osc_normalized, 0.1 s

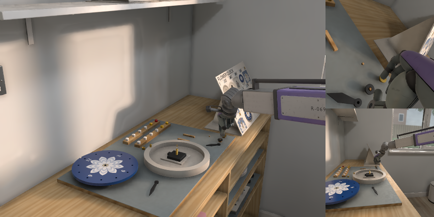R 647 -361 54, 0 0 -100, 50 -87 0, 9, tips 17 28 104, 18 67 105, 6 36 87, -8 32 78, -18 32 70. Base. Camera 139 887 650, 51 -79 -34, -84 -55 1

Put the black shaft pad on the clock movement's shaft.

[0.000, -0.003, -0.030, 0.000, 0.000, 0.000, 0.81, 0.000, 0.000, 0.000, 0.000, 0.000, 0.000, 0.000, 0.000, 0.000, 0.000, 0.000, 0.000, 0.000, 0.000, 0.000, 0.000, 0.000, 0.000]
